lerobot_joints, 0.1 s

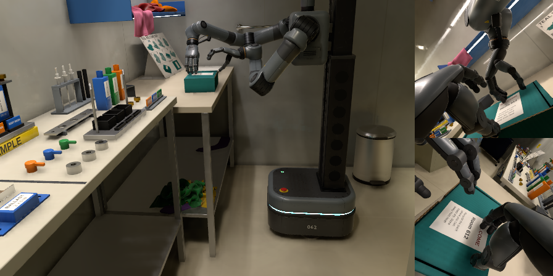R joints 62 32 -38 78 87 -85 -42, 628 -40 892, -1 -5 -100, 0 100 -5, 52, tips 17 12 123, 27 81 125, 6 81 125, -16 81 121. L joints 36 17 -69 111 -47 -102 79, 514 -22 928, 72 19 -67, -64 -19 -74, 72, tips 17 -2 124, 28 -91 125, 6 -91 125, -17 -91 121. Torso joints 546. Base. Camera 223 1885 1187, 17 -93 -33, -98 -17 -5
{"right_j1.pos": 62.3, "right_j2.pos": 32.1, "right_j3.pos": -37.7, "right_j4.pos": 77.7, "right_j5.pos": 86.8, "right_j6.pos": -85.3, "right_j7.pos": -42.4, "right_grip.pos": 54, "right_thumb_x.pos": 16.9, "right_thumb_y.pos": 12.5, "right_thumb_z.pos": 123.4, "right_index_x.pos": 26.7, "right_index_y.pos": 81.2, "right_index_z.pos": 124.9, "right_middle_x.pos": 5.6, "right_middle_y.pos": 80.9, "right_middle_z.pos": 124.8, "right_ring_x.pos": -15.7, "right_ring_y.pos": 81.2, "right_ring_z.pos": 121.1, "left_j1.pos": 36.4, "left_j2.pos": 17.3, "left_j3.pos": -68.6, "left_j4.pos": 111.1, "left_j5.pos": -46.9, "left_j6.pos": -102.3, "left_j7.pos": 79.4, "left_grip.pos": 75, "left_thumb_x.pos": 17.0, "left_thumb_y.pos": -2.1, "left_thumb_z.pos": 123.6, "left_index_x.pos": 27.6, "left_index_y.pos": -91.2, "left_index_z.pos": 124.7, "left_middle_x.pos": 5.6, "left_middle_y.pos": -90.9, "left_middle_z.pos": 124.9, "left_ring_x.pos": -16.6, "left_ring_y.pos": -91.5, "left_ring_z.pos": 121.2, "t1.pos": 546.0, "forward.pos": 0.0, "left.pos": 0.0, "turn_left.pos": 0.0}

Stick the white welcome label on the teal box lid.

{"right_j1.pos": 62.5, "right_j2.pos": 31.6, "right_j3.pos": -38.4, "right_j4.pos": 76.3, "right_j5.pos": 86.5, "right_j6.pos": -85.5, "right_j7.pos": -42.8, "right_grip.pos": 58, "right_thumb_x.pos": 16.7, "right_thumb_y.pos": 12.6, "right_thumb_z.pos": 123.4, "right_index_x.pos": 26.8, "right_index_y.pos": 81.5, "right_index_z.pos": 124.9, "right_middle_x.pos": 5.6, "right_middle_y.pos": 88.9, "right_middle_z.pos": 127.2, "right_ring_x.pos": -15.8, "right_ring_y.pos": 81.2, "right_ring_z.pos": 121.2, "left_j1.pos": 34.7, "left_j2.pos": 18.9, "left_j3.pos": -65.3, "left_j4.pos": 115.6, "left_j5.pos": -39.3, "left_j6.pos": -99.1, "left_j7.pos": 74.6, "left_grip.pos": 76, "left_thumb_x.pos": 16.9, "left_thumb_y.pos": -1.6, "left_thumb_z.pos": 123.8, "left_index_x.pos": 27.8, "left_index_y.pos": -91.4, "left_index_z.pos": 124.7, "left_middle_x.pos": 5.6, "left_middle_y.pos": -91.1, "left_middle_z.pos": 124.9, "left_ring_x.pos": -16.9, "left_ring_y.pos": -91.1, "left_ring_z.pos": 120.9, "t1.pos": 545.6, "forward.pos": -0.1, "left.pos": 0.0, "turn_left.pos": 0.0}
